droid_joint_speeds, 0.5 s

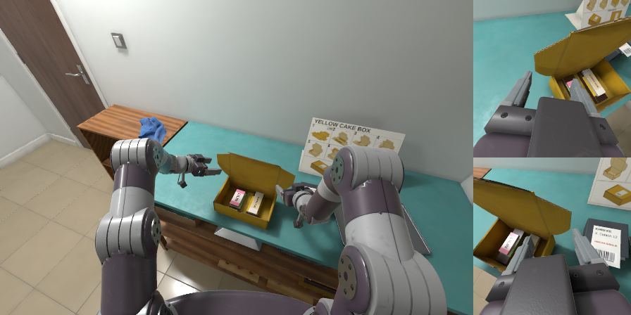R joints 6 17 42 110 -17 -47 3, 526 -189 987, 82 13 -55, 16 -99 0, 75. L joints 10 57 0 88 -90 -47 44, 639 126 988, 51 -65 -55, -78 -62 0, 75. Torso joints 748. Base. Camera 26 3 1629, 72 2 -69, 3 -100 0

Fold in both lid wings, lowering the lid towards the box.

[0.06, 0.21, -0.16, -0.29, -0.19, 0.22, 0.15, 0.20, -0.12, 0.23, -0.12, -0.36, -0.13, 0.10, 0.36, 0.21, 0.000, 0.000, 0.000, 0.000]
